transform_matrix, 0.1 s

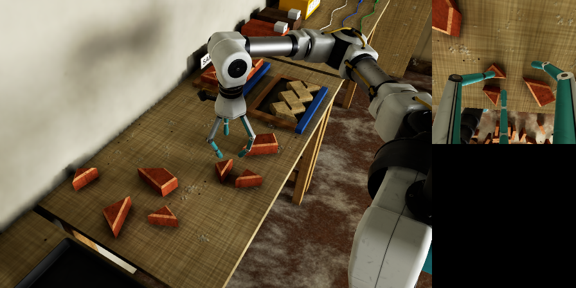R 501 -171 75, -1 -1 -100, -31 -95 1, 82, tips 0 -31 199, 68 39 199, -29 16 199. Base. Camera 110 427 774, 43 -59 -69, -81 -59 0
matrix: 0.949 -0.314 -0.006 0.501 -0.314 -0.949 -0.008 -0.171 -0.003 0.009 -1.000 0.075; gripper: 0.082; thumb: 0.000 -0.031 0.199; index: 0.068 0.039 0.199; middle: -0.029 0.016 0.199
base: 0.000 0.000 0.000

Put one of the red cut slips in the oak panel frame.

matrix: 0.938 -0.347 -0.003 0.504 -0.347 -0.938 0.002 -0.144 -0.003 -0.001 -1.000 0.075
